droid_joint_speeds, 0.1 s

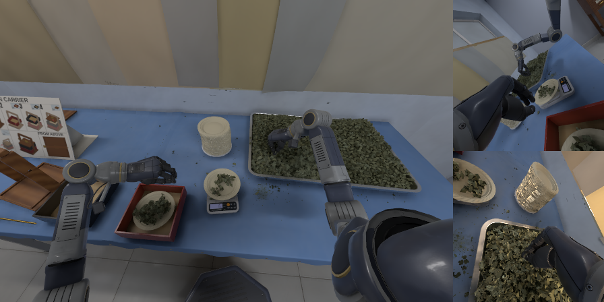R joints 50 47 -41 80 51 -89 -42, 542 -332 853, -2 -11 -99, 77 64 -9, 0, tips 11 47 123, 21 46 124, 4 52 126, -13 47 122, -28 49 110. L joints 51 35 -49 92 93 -89 -73, 454 112 901, 15 -49 -86, 1 87 -50, 4, tips 15 -37 125, 23 -56 126, 6 -56 125, -10 -40 66, -22 -39 60. Torso joints 522. Base. Head -12 47. Camera 111 -17 1383, 67 -14 -73, -21 -98 0

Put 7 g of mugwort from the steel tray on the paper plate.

[-0.06, 0.07, 0.04, 0.17, 0.02, -0.16, 0.20, 1.00, 0.000, 0.000, 0.000, 0.000, 0.000, 0.000, 0.000, 0.000, 0.000, 0.000, 0.000, 0.000, 0.000, 0.000, 0.000, 0.00, 0.00, 0.00, 0.00, 0.00, 0.00, 0.00, 0.96, 0.000, 0.000, 0.000, 0.000, 0.000, 0.000, 0.000, 0.000, 0.000, 0.000, 0.000, 0.000, 0.000, 0.000, 0.000, 0.000, 0.000, 0.000, 0.00, 0.00, 0.00]
